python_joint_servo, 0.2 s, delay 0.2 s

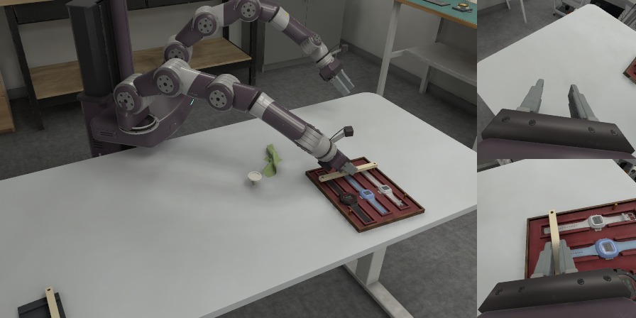R joints 6 61 24 33 -123 -38 -83, 748 -146 43, 59 45 -67, 61 -79 1, 15. L joints 14 44 14 69 -116 -22 -81, 706 278 113, 71 -16 -69, -21 -98 1, 50. Torso joints 558. Base. Camera 697 -1378 869, -20 80 -56, 97 25 1
right.servo_j([0.105, 1.061, 0.419, 0.574, -2.151, -0.657, -1.445])
right.gripper.move(0.015)
left.servo_j([0.253, 0.763, 0.244, 1.202, -2.022, -0.382, -1.416])
left.gripper.move(0.050)
torso.move(0.558)
base.move(0.000, 0.000, 0.000)

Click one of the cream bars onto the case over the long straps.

right.servo_j([0.106, 1.081, 0.421, 0.561, -2.140, -0.651, -1.459])
right.gripper.move(0.000)
